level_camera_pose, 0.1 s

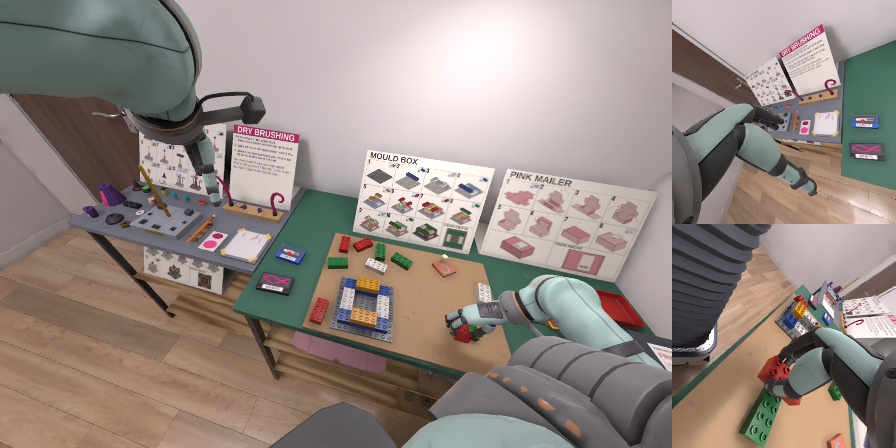R 322 520 216, 0 100 -1, -97 1 25, 27, tips 13 18 105, 18 57 105, 4 58 105. L -187 198 302, 0 100 0, 52 0 -86, 81, tips 13 10 103, 18 -89 104, 3 -90 105. Base. Camera 596, 4 67 74, 100 -5 0
R581630304500600499403501525027t500500500i500500500m500500500 L453549325500600500552500414081t500500500i500500500m500500500 B500500500

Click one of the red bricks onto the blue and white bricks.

R569629311500600500403500524013t501511498i500494499m500496499 L453550325
